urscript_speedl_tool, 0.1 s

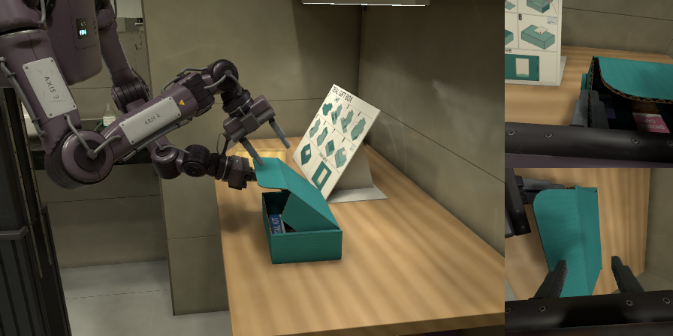R 37 332 1017, 54 84 4, 84 -55 5, 62. L 46 442 1121, 96 29 6, 6 -2 -100, 2. Base. Camera 556, -1 34 94, 100 3 0

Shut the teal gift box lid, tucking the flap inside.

speedl(in_tool([-0.001, 0.002, -0.005, 0.00, 0.00, 0.00]), a=5) # right
rq_move(113) # right
speedl(in_tool([0.000, 0.000, 0.000, 0.00, 0.00, 0.00]), a=5) # left
rq_move(203) # left
set_base([0.000, 0.000, 0.00])
